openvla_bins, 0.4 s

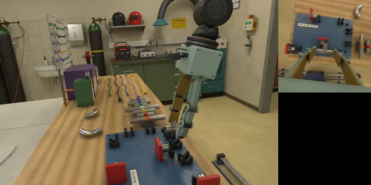R 125 96 616, -21 94 27, -12 -30 95, 79. Base. Camera 394, -6 -96 -29

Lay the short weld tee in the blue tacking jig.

133 137 123 128 124 123 101 128 128 128
